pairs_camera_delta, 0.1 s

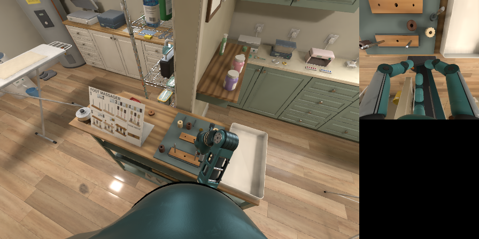R 114 168 713, 0 61 79, 61 63 -49, 30, tips 0 -24 153, 20 12 153, -20 12 153. Base. Camera 886, 0 -61 -79

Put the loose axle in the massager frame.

position x=+0 y=+1 z=-2 rotation rx=+0.2 ry=+0.0 rz=+0.0 grip=+1 thumb thumb_x=+0 thumb_y=+0 thumb_z=-1 index index_x=+0 index_y=+0 index_z=+0 middle middle_x=+0 middle_y=+0 middle_z=+0 | base forward=+27 left=+0 turn_left=-0.3
